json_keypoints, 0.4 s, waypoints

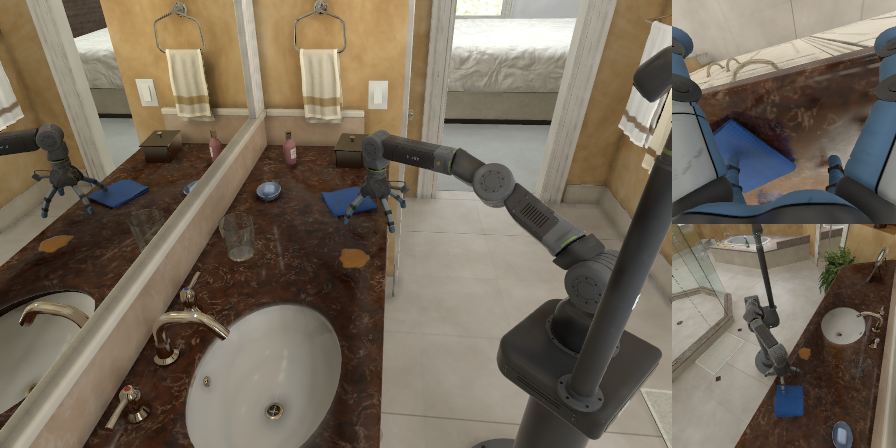R 685 75 902, 1 0 -100, 24 97 0, 150, tips 0 -107 133, 107 0 133, 0 107 133, -108 0 133. Camera -231 940 1684, 67 -51 -54, -62 -78 -3
{"arm": {"points": [683.9, 75.5, 1022.0, 664.6, -7.3, 902.0, 704.9, 157.9, 902.1], "thumb": [0.0, -107.1, 132.6], "index": [107.0, 0.0, 133.0], "middle": [0.0, 107.0, 133.0], "ring": [-107.8, -0.2, 132.6]}}

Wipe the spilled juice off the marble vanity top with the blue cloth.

{"arm": {"points": [631.1, 112.9, 1019.9, 611.5, 30.3, 899.8, 651.6, 195.6, 900.0], "thumb": [0.0, -107.3, 132.5], "index": [106.7, 0.0, 132.7], "middle": [0.0, 106.7, 132.7], "ring": [-106.7, 0.0, 132.7]}}
